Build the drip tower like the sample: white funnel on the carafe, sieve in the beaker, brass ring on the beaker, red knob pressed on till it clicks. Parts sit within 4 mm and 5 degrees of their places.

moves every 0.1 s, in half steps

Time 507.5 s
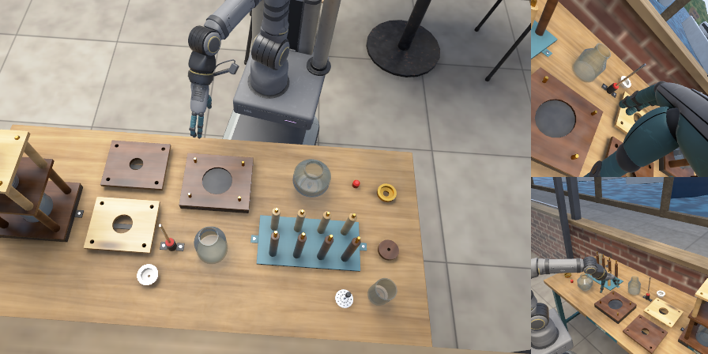C563 R462743414500600500474500403081t513490603i518589604m503590605e513696502

R498500499
R498496499
R498486499e500486500
R498470499e500468500
R500452500e500452500
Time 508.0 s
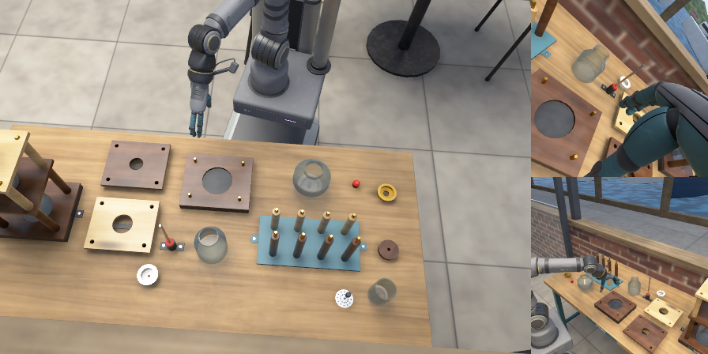C563 R462741413500600500474500403081t513490603i518589604m503590605e513694502

R500438500e500444500
R500432500e500442500
R498434499e500442500
R498440499e500442500
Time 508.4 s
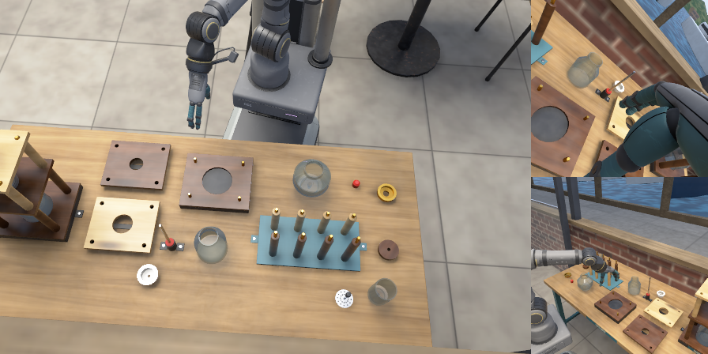C563 R462731414500600500474500403081t513490603i518589604m503590605e513685502

R498442499e500442500
R498442499e500442500
R498442499e500442500
R498442499e500442500
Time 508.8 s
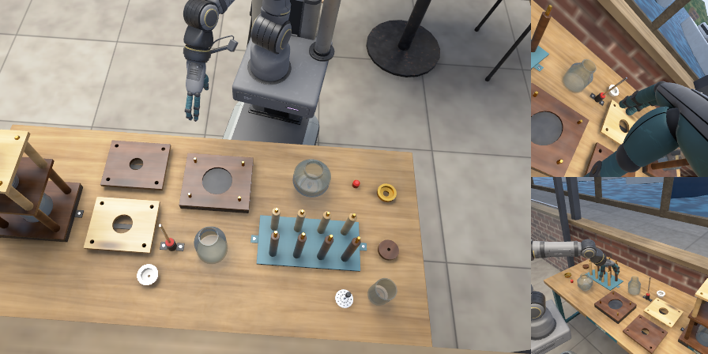C563 R462722414500600500474500403081t513490603i518589604m503590605e513675502

R498444499e500442500
R498448499e500442500
R498458499e500446500
Re500462500
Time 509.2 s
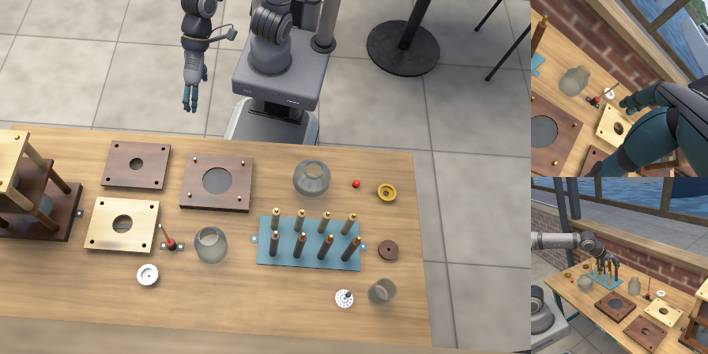C563 R462713414500600500474500403081t513490603i518589604m503590605e513666502

hold
hold
hold
R502518471500502500500t500501501i500499501m500498500
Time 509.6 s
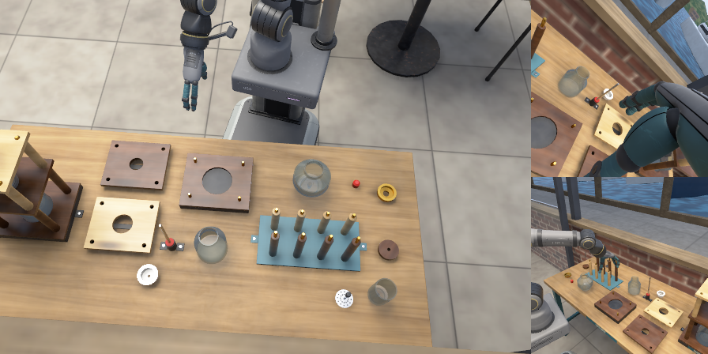C563 R462712414500600500474500403081t513490603i518589604m503590605e513664502

R505538444500504500500t500505501i500495501m500495500
R506560412t500504501i500495501m500495500
R506570398500506500500t500506501i500497500m500495500
R507576390500506500500i500500499m500495500
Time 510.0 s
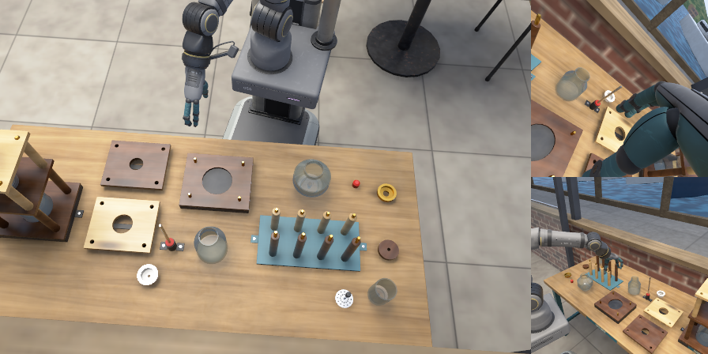C563 R463719403500600500472500404075t513494604i518581607m503584605e509663494

R509580387500506500500i500502499
R510580386498506499500i500503498
R509580384497506500500i500503498
R510580386497508500500i500505498
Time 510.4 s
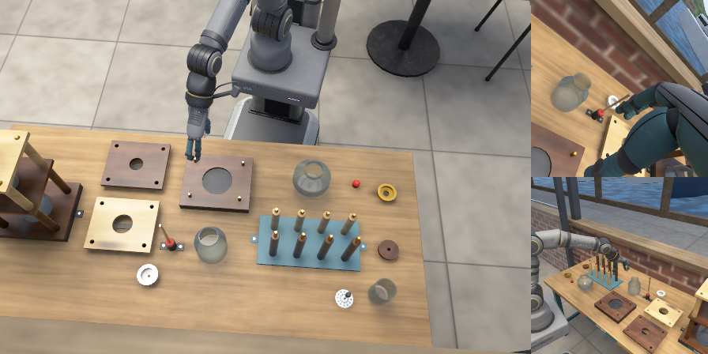C563 R464732385500600501468501405070t513498605i517579607m503581605e502665479

R508580386t500507501i500503499m500497500
R509580387500508500500t500501500i500506498m500499500
R508578386500506500500i500503498m500501500
R509578384499508502500t500497499
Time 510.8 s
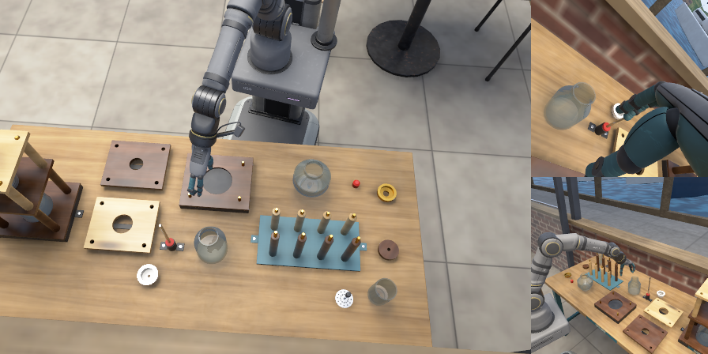C563 R466745366501600501465501406067t513500605i517580607m503580605e497673461

R508578386m500501500
R508576392497506500500
R507570400497506500500i501503498
R506558415t500504501i501505499m500498500
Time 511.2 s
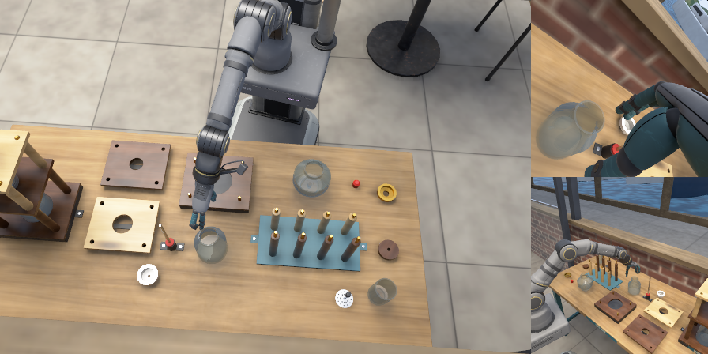C563 R467757349500600501462501408069t513498604i517579607m503581605e497687445

R504548431499504502500t500515501i500499500m500495500
R503530455t500499500i500503498m500501500
Rm500502500
Rt500494499i500502499m500502500
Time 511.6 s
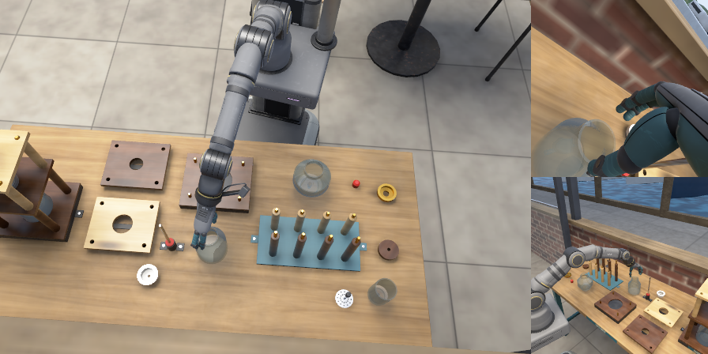C563 R468764340500600501460501408066t513501605i518581606m503580605e497698438

Rt500497500i500499500m500501500
Ri500499500
Rt500499500
hold
hold
R497498500
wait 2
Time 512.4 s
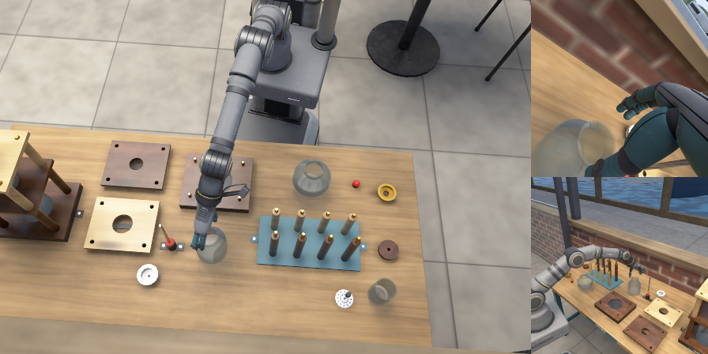C563 R468764339500600500460500408070t513498605i518581605m503581605e497698438

hold
R500520500
R500538500498502499500
R500552500
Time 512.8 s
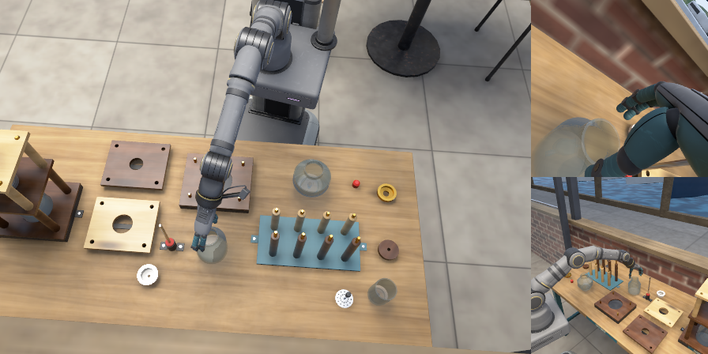C563 R468767339500600500460500408070t513498605i518581605m503581605e496699437

R500548500
R500532500500500500500
hold
hold
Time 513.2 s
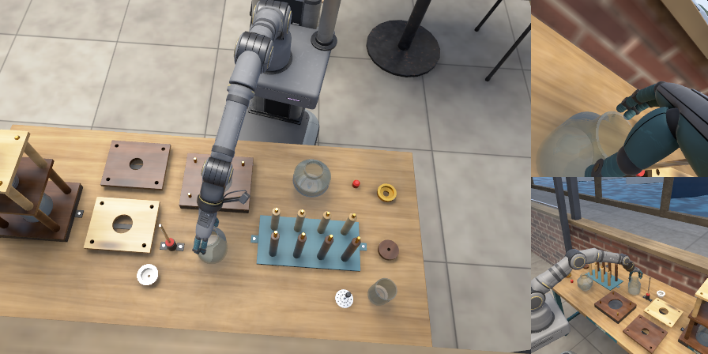C563 R468773339500600500459500409070t513498605i518581605m503581605e496701436

hold
Rt500502500i500498500m500497500
Rt500504500i500495500m500495500
Rt500504500m500495500
Rt500504500i500495500m500495500
Rt500504500i500495500m500495500
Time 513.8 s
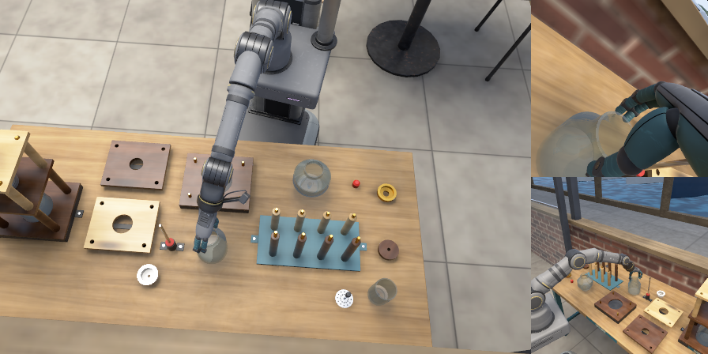C563 R468773339500600500459500409060t513503605i518576605m504575605e496701436

Rt500504500i500495500m500495500
Rt500504500i500495500m500495500
Rt500504500i500495500m500495500
Rt500499500i500495500m500495500
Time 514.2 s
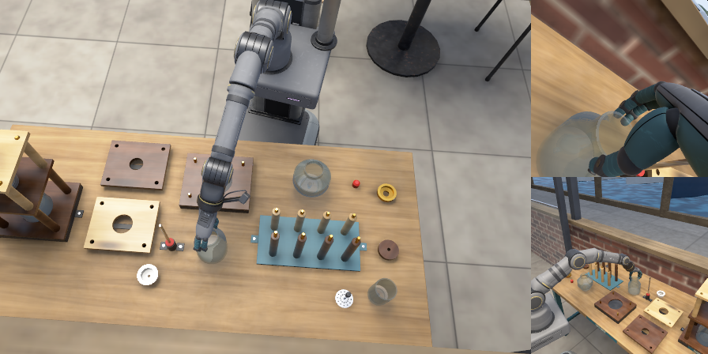C563 R468773339500600500459500409051t513506605i518569605m504569605e496701436

Ri500495500m500498500
Rt500505500i500497500
Rt501518499i500492499m500496499
Rt502528496i500486498m500493498
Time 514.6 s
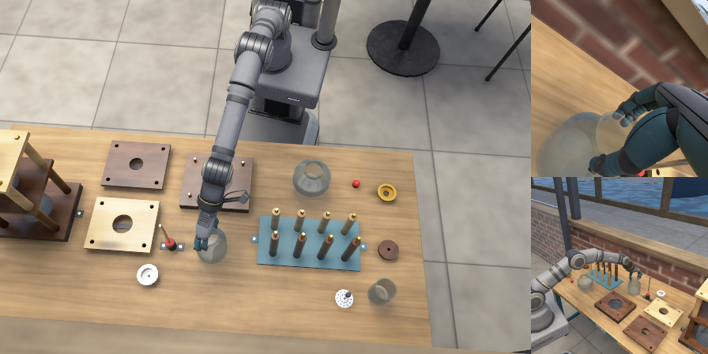C563 R468773339500600500459500409047t513507605i518567605m504568605e496701436

Rt502529495i500484497m500491498
Rt502529494i499482496m500489497
hold
R499496502
R498484503t501528494m501489498
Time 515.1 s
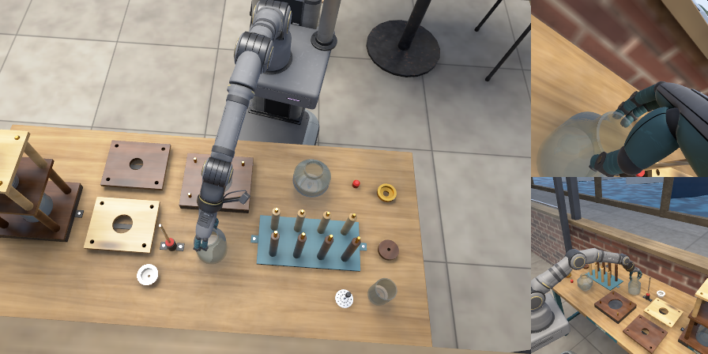C563 R468773339500600500459500409046t513509605i518566605m503567605e496701436

R498468506500498500500
R500454520500494500500
R500446540500488500500
R500442570500482500500
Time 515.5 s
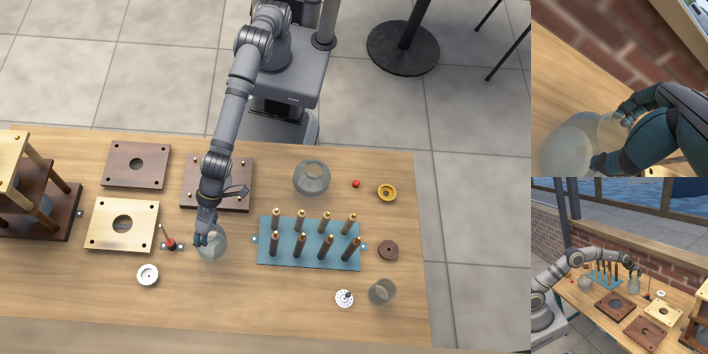C563 R468767342500600500462500408046t513508605i518566605m503567605e496696439

R498440596500474500500
R500446617501468498500
R501454633501462498500
R503468640501460498500
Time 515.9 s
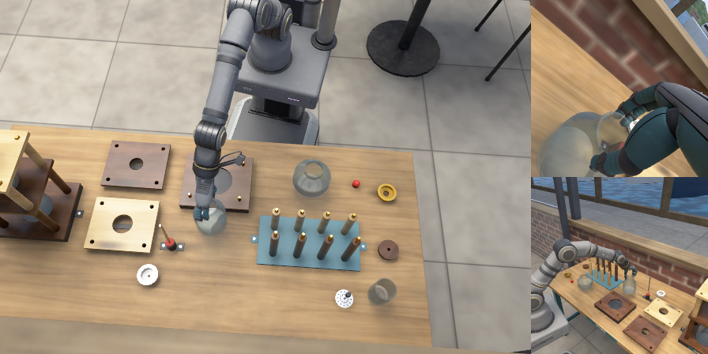C563 R468759358500600500477500403046t513508605i518566605m503567605e492680454

R505482644500458500500
R506502636502460501500
R506518626502462501500
R506528606503468500500
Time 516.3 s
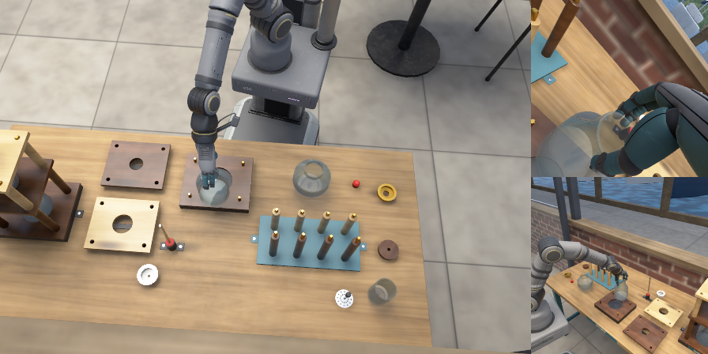C563 R469758381499600500499500400046t513508605i518566605m503567605e487672472

R505530586501474498500
R504522555
hold
R500502510501496498500
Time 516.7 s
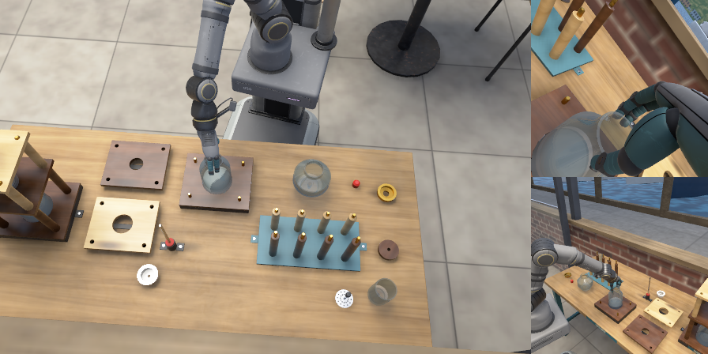C563 R470762392500600500510500401046t513508605i518566605m503567605e484670479

hold
hold
hold
R501502498
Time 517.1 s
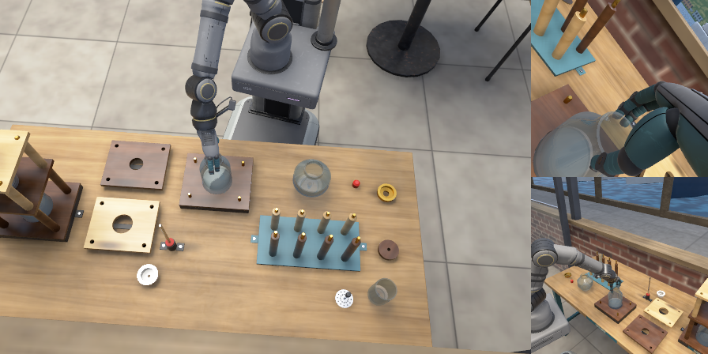C563 R470762392500600500511500401046t513508605i518566605m503567605e483670479

R501506498499500502500
R501510498
R501512498498500503500
R500514500
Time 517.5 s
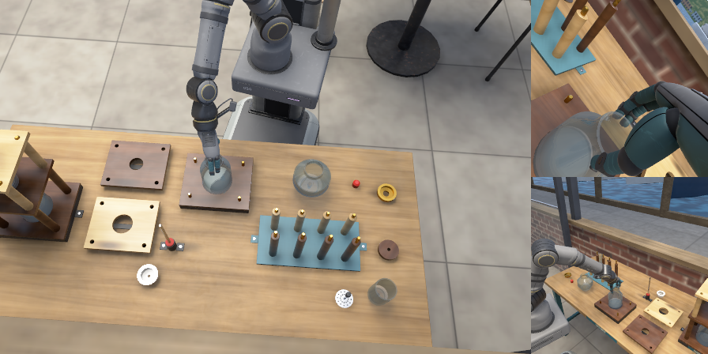C563 R470763392499600500511500401046t513508605i518566605m503567605e483671479

R500514500
R500514500
R500514500
R500514500
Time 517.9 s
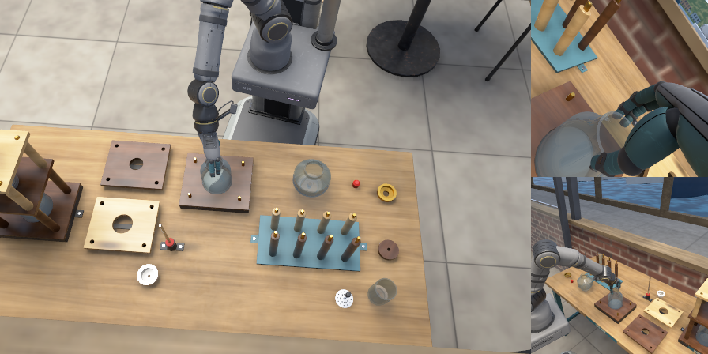C563 R470766392499600499511499401046t513508605i518566605m503567605e481672478

R500512500
R498508499
hold
R500498500
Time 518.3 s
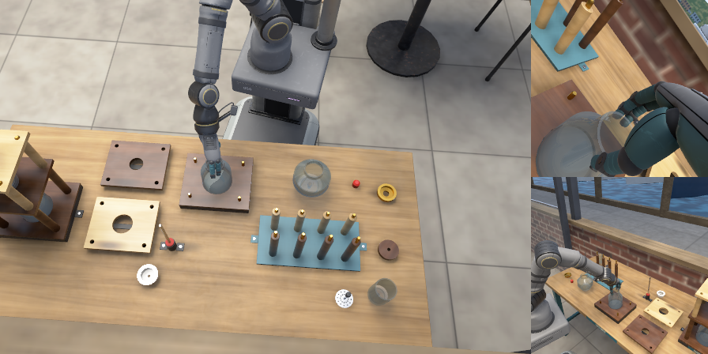C563 R470767392499600499511499401046t513509605i518566605m503567605e480672477

R499498502
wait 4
Rt501517498i500489499m500493499
Rt500503500i500498500m500499500
Rt500499500i500501500m500501500
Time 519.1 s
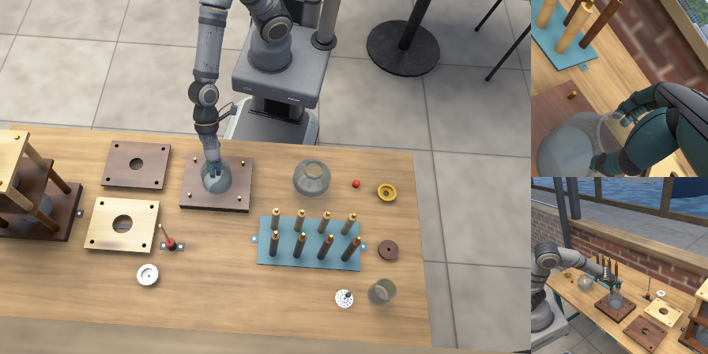C563 R470767392499600499511499401048t513507605i518567606m503568606e480672478

Rt500499500i500501500m500501500
Rt500499500i500502500m500502500
Rt500498500i500502500m500502500
Rt500494500i500507500m500507500
Ri500507500
Rt500497500
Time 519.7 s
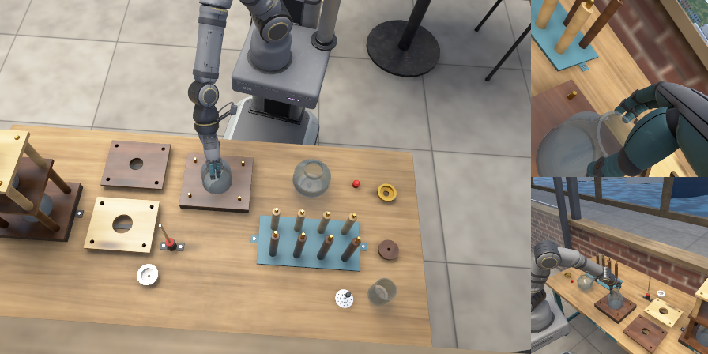C563 R470767392499600499511499401062t512501605i518576606m503576606e480672478

hold
hold
Rt500501500
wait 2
R498474499t500495500i500506500m500506500
R498446496t500494500
R488416483500496500500
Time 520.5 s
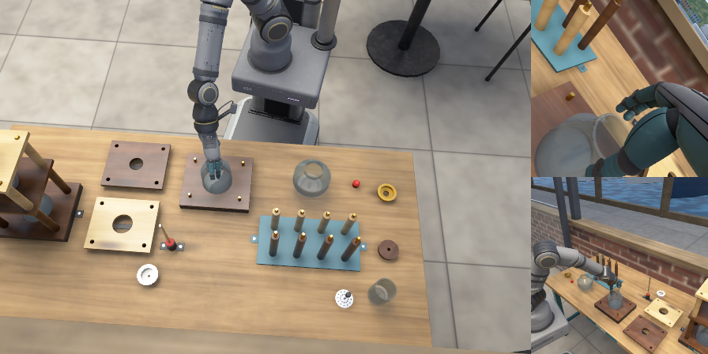C563 R470764392499600499511499401071t512498605i518581606m503581606e482671478

R478402473500492500500
R467396463501488498500
R465400464501486498500
R475428474
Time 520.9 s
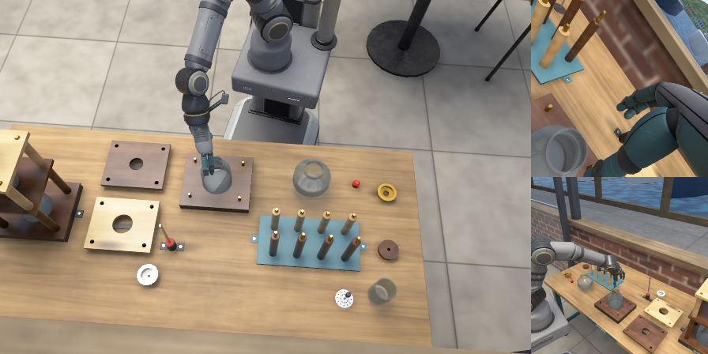C563 R466748387499600499516500401074t512496605i518583606m503582606e486670479

hold
hold
R498496499
hold
hold
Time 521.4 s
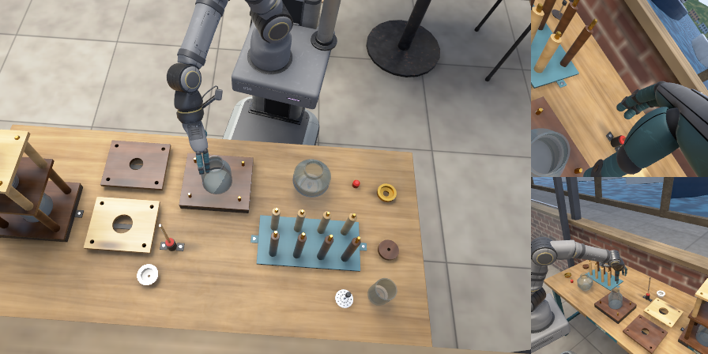C563 R464743385499600500519500402074t512496605i518583606m503582606e485670478

B502498501
B509492506
B519482512
B529473519
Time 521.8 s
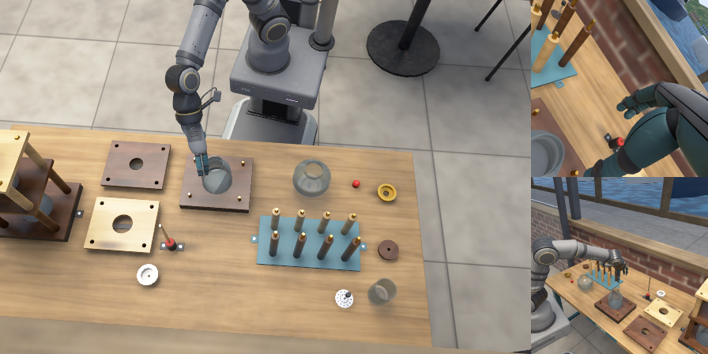C563 R463743383499600499520500402074t512496605i518583606m503582606e482670476

B538465524
B545460529
B549456531
B550454532
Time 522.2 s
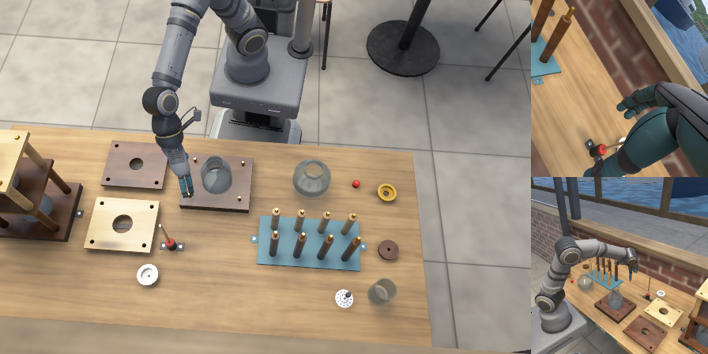C563 R453743366499600499528500404074t512496605i518583606m503582606e465670461

B549455531
B546459529
B540464526
B532471521
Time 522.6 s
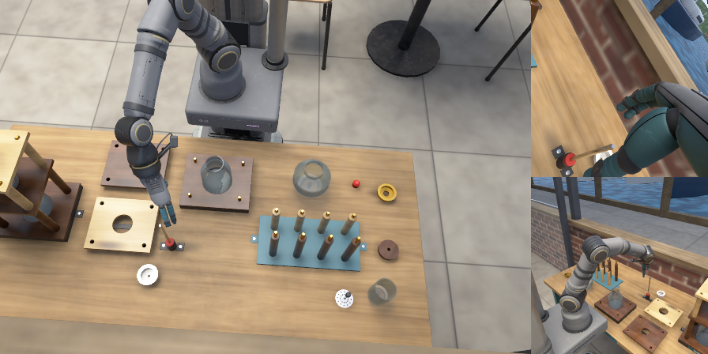C563 R443743348499600500535500406074t512496605i518583606m503582606e449670443

B522479515
B512488508
hold
hold
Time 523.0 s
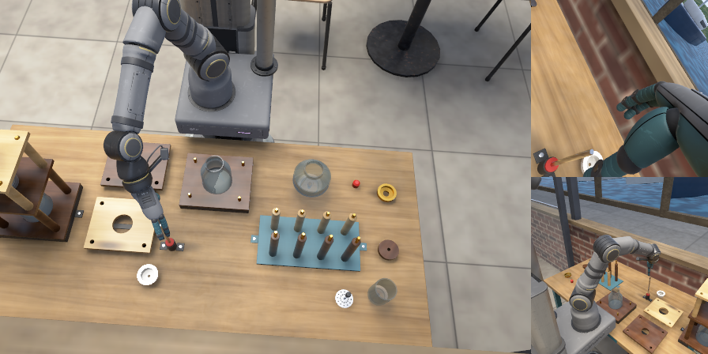C563 R441743341500600500538500408074t512496605i518583606m503582606e443670437

hold
hold
hold
R486526489500496500500
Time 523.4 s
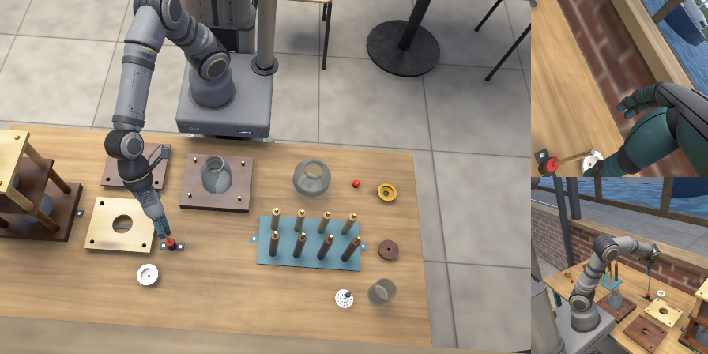C563 R441743342499600499538500408074t512496605i518583606m503582606e443670437

R474554478500492500500
R461584466500486500500
R455598457500484500500
R453606453500482500500
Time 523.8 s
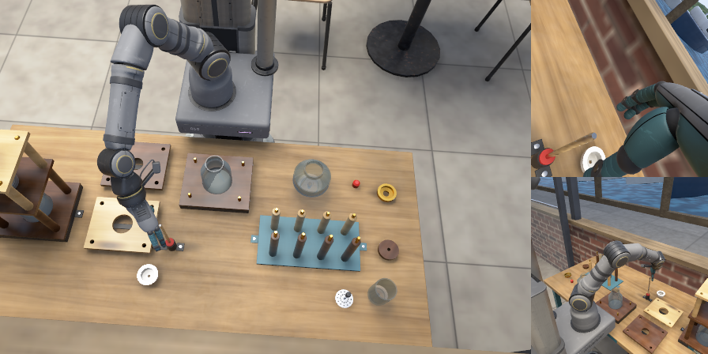C563 R435756336500600500545500411074t512496605i518583606m503582606e435676430

R455610449500482500500
R458612446500482500500
R462610444500484500500
R468604446500486500500
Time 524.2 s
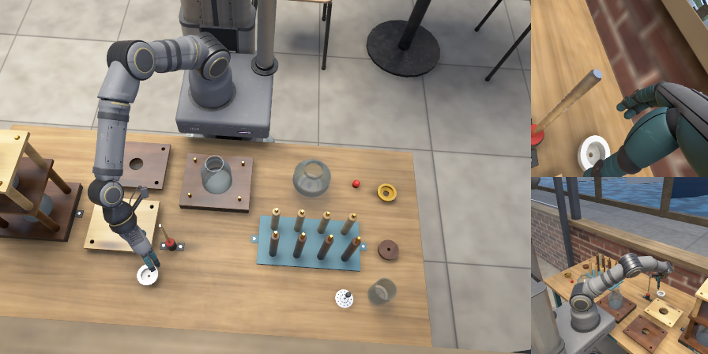C563 R428774328500600500553500415074t512496605i518583606m503582606e426691419

R473594450500486500500
R481580456500488500500
R483566462500490500500
R491544476
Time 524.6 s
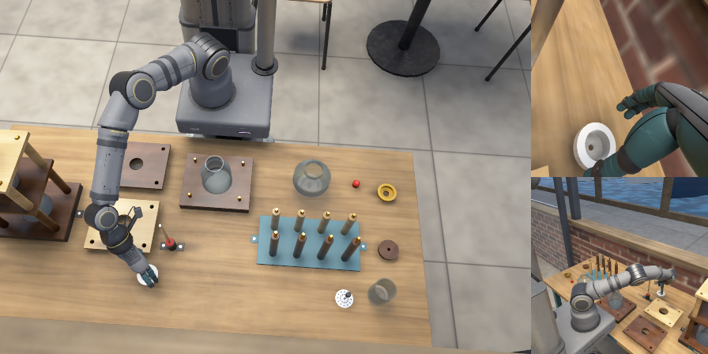C563 R425787321501600501559500419074t512496605i518583606m503582606e424707410

hold
hold
R500500500
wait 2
R500516500497500500500
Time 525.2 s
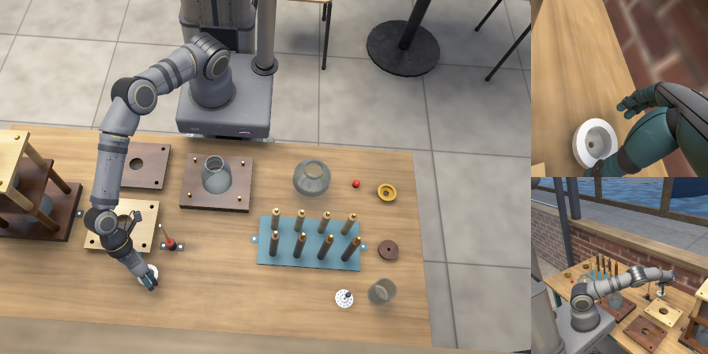C563 R425788320500600500559500420074t512496605i518583606m503582606e424711408

R502532501
R502542501
R500538500
R500526500
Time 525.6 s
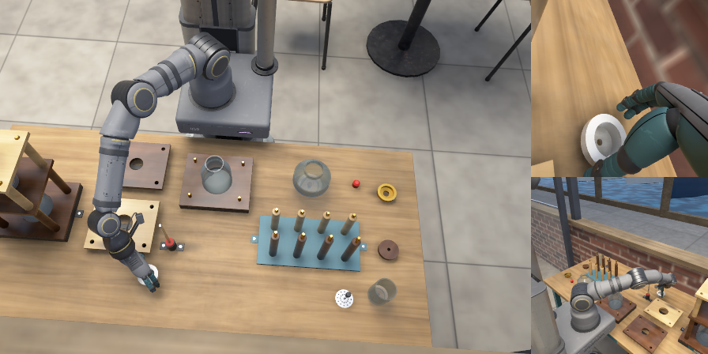C563 R425794320500600499559499420074t512496605i518583606m503582606e423714408

hold
hold
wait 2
Rt500504500i499496500m500496500
hold
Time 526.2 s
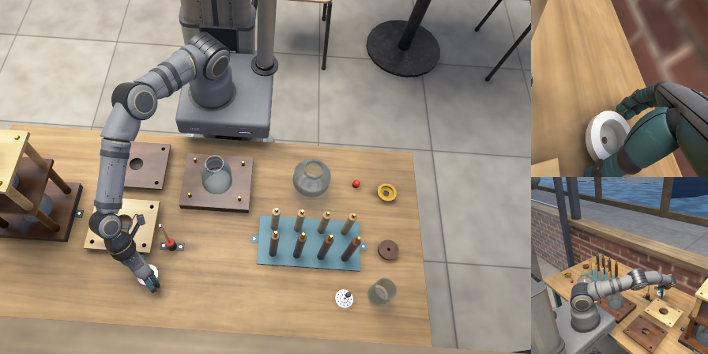C563 R425796320500600499559499420070t513498605i518580606m503580606e423715408

Rt500504500i500496500m500496500
Rt500504500i500496500m500496500
Rt500504500i500496500m500496500
Rt500504500i500496500m500496500
Rt500504500i500496500m500495500
Rt500504500i500496500m500495500
